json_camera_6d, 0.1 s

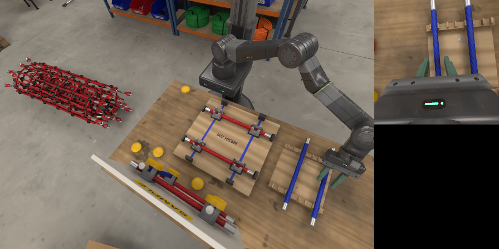R 538 220 698, -19 84 52, -84 -41 36, 38. Base. Camera 817, -12 -51 -85
{"arm": {"position": [0.538, 0.220, 0.698], "rotation": [-0.510, 0.366, -0.778, -0.840, -0.407, 0.358], "gripper": 0.038}, "base": [0.000, 0.000, 0.000]}

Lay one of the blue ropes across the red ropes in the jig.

{"arm": {"position": [0.538, 0.231, 0.708], "rotation": [-0.509, 0.366, -0.779, -0.841, -0.406, 0.358], "gripper": 0.038}, "base": [0.000, 0.000, 0.000]}
